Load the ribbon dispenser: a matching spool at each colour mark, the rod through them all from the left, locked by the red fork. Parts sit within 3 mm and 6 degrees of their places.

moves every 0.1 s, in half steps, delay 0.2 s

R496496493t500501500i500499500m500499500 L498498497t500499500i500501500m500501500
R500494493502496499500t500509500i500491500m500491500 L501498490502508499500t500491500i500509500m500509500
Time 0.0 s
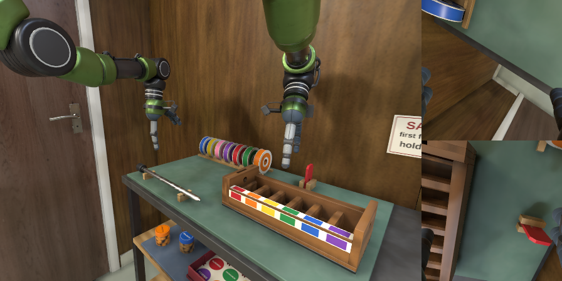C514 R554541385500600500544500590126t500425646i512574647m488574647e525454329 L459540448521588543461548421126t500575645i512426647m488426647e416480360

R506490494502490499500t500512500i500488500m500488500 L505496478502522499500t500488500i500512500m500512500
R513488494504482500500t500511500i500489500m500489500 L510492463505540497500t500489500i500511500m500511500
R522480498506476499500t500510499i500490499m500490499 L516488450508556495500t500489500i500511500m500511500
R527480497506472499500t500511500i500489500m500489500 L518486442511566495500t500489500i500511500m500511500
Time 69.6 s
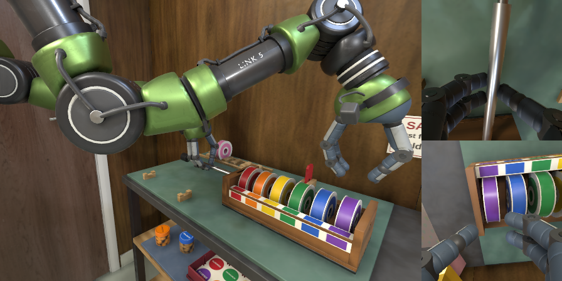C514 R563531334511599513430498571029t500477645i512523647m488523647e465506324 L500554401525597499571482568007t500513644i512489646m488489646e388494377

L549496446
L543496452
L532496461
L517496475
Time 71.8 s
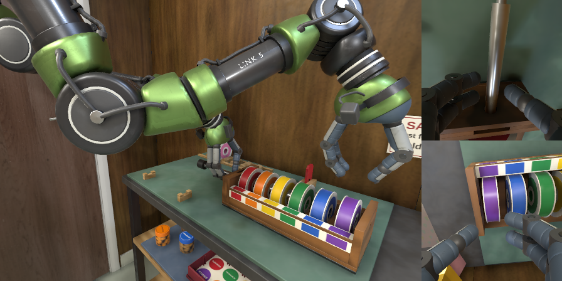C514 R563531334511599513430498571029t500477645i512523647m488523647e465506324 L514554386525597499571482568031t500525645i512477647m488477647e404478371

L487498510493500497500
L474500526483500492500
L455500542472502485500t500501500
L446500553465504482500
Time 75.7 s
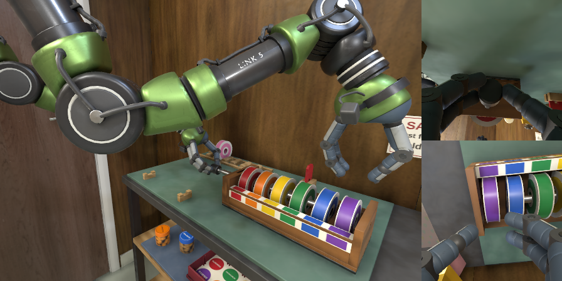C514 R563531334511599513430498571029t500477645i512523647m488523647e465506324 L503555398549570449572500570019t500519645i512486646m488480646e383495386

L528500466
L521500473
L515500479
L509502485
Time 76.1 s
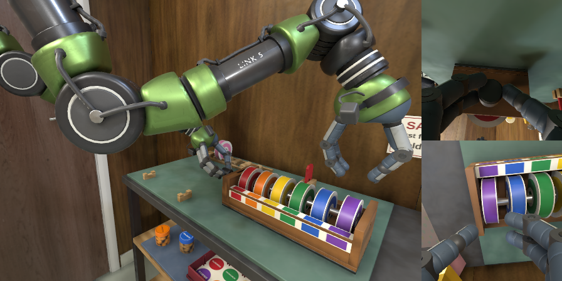C514 R563531334511599513430498571029t500477645i512523647m488523647e465506324 L511555390549570449572500570018t500519645i512486646m488481646e390490384

hold
hold
hold
Lt500491497i500506498m500509497
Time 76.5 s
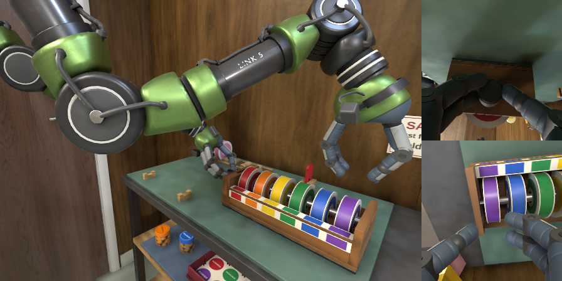C514 R563531334511599513430498571029t500477645i512523647m488523647e465506324 L513555387550570449572500570018t500519645i512486646m488480646e393488384

Lt500497499i500502499m500503499
Lt500501500i500499500m500499500
Lt500502500i500498500m500498500
Lt500503500i500496500m500497500
Lt500504500i500495500m500496500
Lt500508500i500489500m500493500
L496496500t500505500m500496500
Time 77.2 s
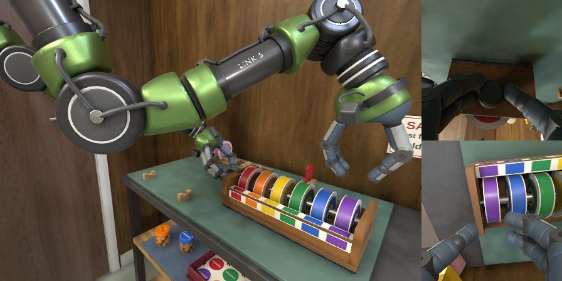C514 R563531334511599513430498571029t500477645i512523647m488523647e465506324 L513555387549571449572500570023t500522645i512484646m488478646e393488383

hold
hold
L494498501
L482498513
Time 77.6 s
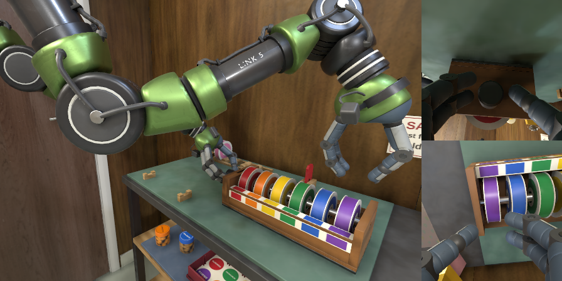C514 R563531334511599513430498571029t500477645i512523647m488523647e465506324 L513555387549571449572500570037t500528645i512474646m488473646e393488383

L470498528
L473498540
L487500543
L511502536
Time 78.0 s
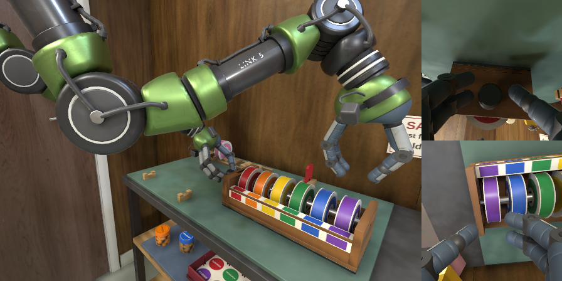C514 R563531334511599513430498571029t500477645i512523647m488523647e465506324 L511555390549571449571500570037t500527645i512473646m488473646e391490384

L524504520
L526502505
L519500493
L512496485
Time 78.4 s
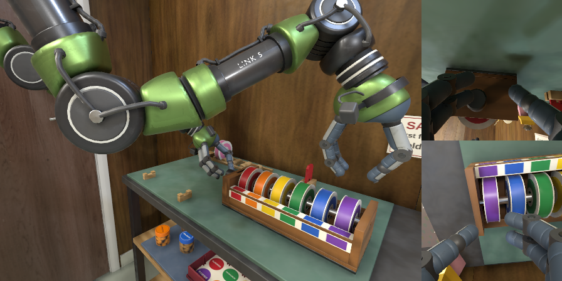C514 R563531334511599513430498571029t500477645i512523647m488523647e465506324 L511556396550570449572500570037t500527645i512473646m488473646e394486388

L509496485
L504494488
Li500500501
Lm500500501
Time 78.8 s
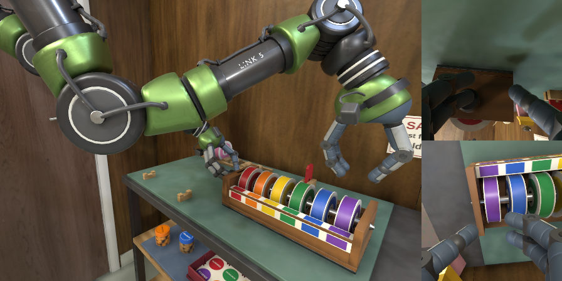C514 R563531334511599513430498571029t500477645i512523647m488523647e465506324 L516557395549571449572500570037t500527645i512473646m488473646e400479389

hold
hold
R502502522t500503501i500495500m500495500 L485490510
R506506551t500504501m500494500 L465482527m500499501
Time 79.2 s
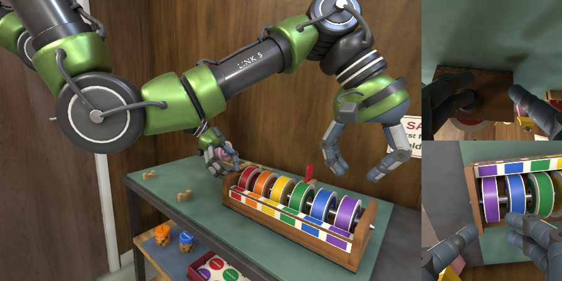C514 R563531334511599513430498571029t500477645i512523647m488523647e465506324 L516557395549571449572500570037t500527645i512473647m488473646e401478389

R511510582497500499500t500505500i500494500 L438476544
R512512603t500502499i500498499m500498499 L416468555
R514512616t500506498i500496499m500496499 L402462554
R513514619498500501500t500502499i500498499m500498499 L396458549
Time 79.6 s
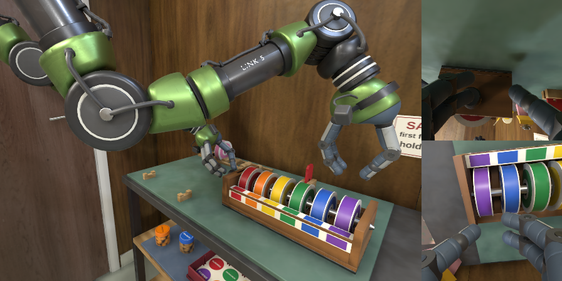C514 R565532341510599512430499572021t500480646i512518647m488518647e467505327 L511554398549571449572500570037t500527645i512473647m488473647e393487389

R517514617t500505499i500496499m500496499 L394456542
R518514616498500501500t500506498i500495498m500495498 L396454541
R517516614497502499500 L396456541
R514518614t500497501i500502501m500502501 L401458541
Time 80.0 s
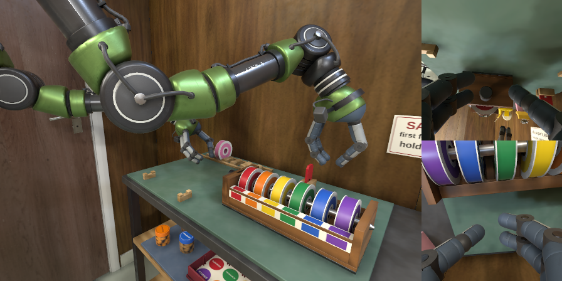C514 R568535362510599511430499571014t500484644i512515646m488515646e472501336 L494548408550571450571500570037t500527645i512473647m488473647e375500388

R514526609i500504502m500504502 L415466534
R511530601 L436472526
R509532582t500498501 L462484514
R507528560
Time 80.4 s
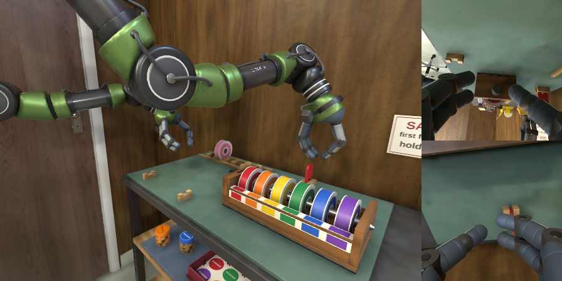C514 R571539383510599509431500572012t500485644i512514646m488514646e479493347 L477541415550571450571500570037t500527645i512473647m488473647e362507387

R504518533
hold
hold
hold
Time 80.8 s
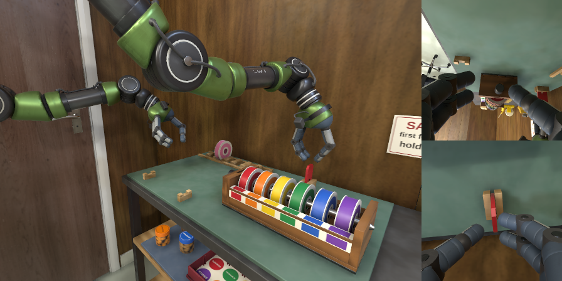C514 R573545395510599509431500572016t500483645i512516646m488516647e483487354 L472539417550571449571500570037t500527645i512473647m488473647e359508386

hold
R496508500500498500500
R497520502
R498528504
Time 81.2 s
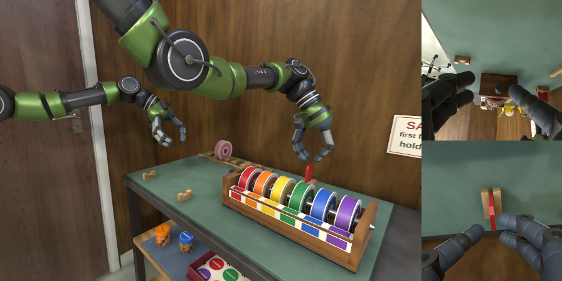C514 R573545395510599509431500572016t500483645i512516646m488516647e483486354 L472539417549571449571500570037t500527645i512473647m488473647e359508386

R499528503
R498524501
R498516501
R498508501
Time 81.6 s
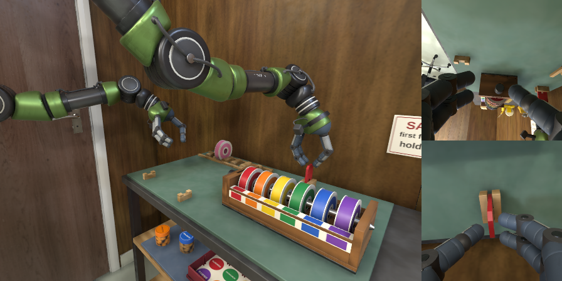C514 R573550396510599509430500571016t500483645i512516646m488516647e484486355 L472539417549571449571500570037t500527645i512473647m488473647e359508386

hold
hold
hold
Rt500504500i500496500m500496500
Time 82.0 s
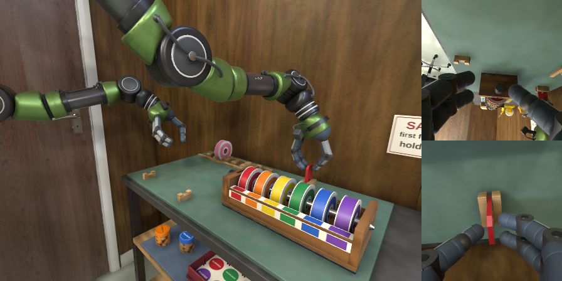C514 R574552396510599509430500572016t500483645i512516646m488516647e485485355 L472539417550571449571500570037t500527645i512473647m488473647e359508386

Ri500495500m500495500
Rt500504500m500495500
Rt500504500i500495500m500495500
Rt500504500i500495500m500495500
Rt500504500i500495500m500495500
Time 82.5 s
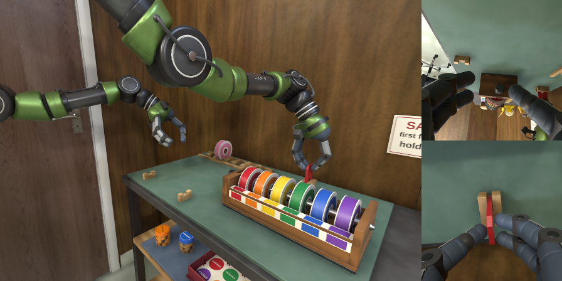C514 R574552396510599509430500572008t500487645i512512647m488512647e485485355 L472539417549571449571500570037t500527645i512473647m488473647e359508386

Rt500501500i500499500m500499500
Rt500506497i500496498m500495498
Rt500512494i500491495m500491495
Rt500516492i500488494m500488494
